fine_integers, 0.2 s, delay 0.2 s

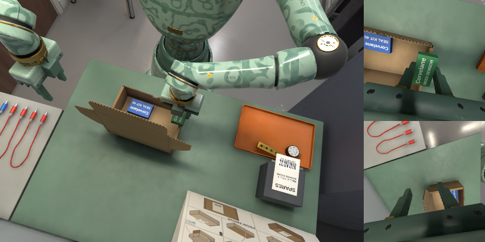R 556 -195 1014, 10 0 -100, -100 0 -10, 56. L 463 128 897, 0 1 -100, 0 100 1, 38. Base. Camera 741 188 1591, -34 -6 -94, -33 94 6
55581,-19528,101396,-21741,21666,-1020,5632,46342,12837,89674,-66,31374,154,3795,0,0,0

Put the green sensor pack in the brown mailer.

55581,-19523,101412,-21739,21662,-1019,5632,46398,6489,84017,-3,31373,52,2822,3,-1,-1
